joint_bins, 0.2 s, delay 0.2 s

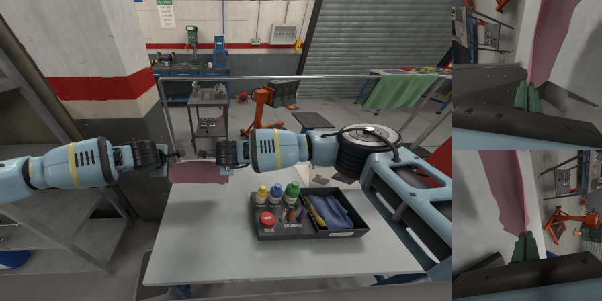R joints 98 15 -105 91 -131 70 -1, 569 -29 1016, 64 -1 -77, 77 0 64, 3. L joints 95 43 -100 104 46 -63 164, 573 207 1021, 65 0 -76, -76 0 -65, 3. Torso joints 516. Base. Camera 99 -4 1454, 79 -4 -62, -5 -100 0

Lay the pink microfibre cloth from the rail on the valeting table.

120 127 123 130 117 127 137 8 105 129 142 130 111 124 126 8 127 128 128 128
